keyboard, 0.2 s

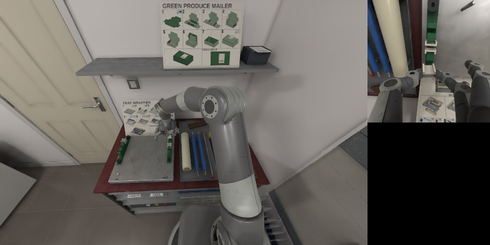R -104 678 578, 1 99 15, -100 2 -4, 22, tips 0 -24 175, 30 95 176, 0 21 178, -30 98 176. Base. Camera 816, 0 69 72, 100 0 0

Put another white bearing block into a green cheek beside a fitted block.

> a3 f9 s2 x15
